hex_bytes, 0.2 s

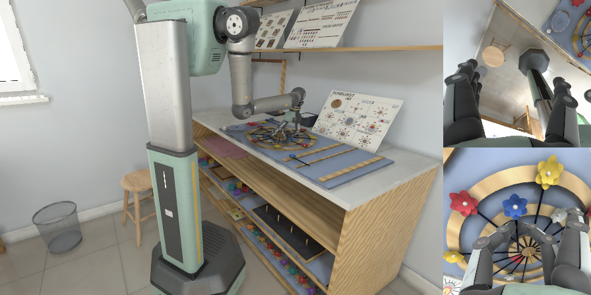R 367 444 1224, -13 99 0, -98 -13 12, 0, tips 0 -11 145, 23 88 141, 0 7 146, -23 88 141. L -221 -7 1557, 0 100 0, 84 0 -53, 126, tips 0 76 145, 23 -74 147, 0 -74 147, -23 -74 147. Base. Camera 1308, -1 38 92, 100 2 0

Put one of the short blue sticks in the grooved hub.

76E81D86C7F6828621FEC800800800800800800800800800800800800800800800800800800000800800800800800800800800800800800800800800800
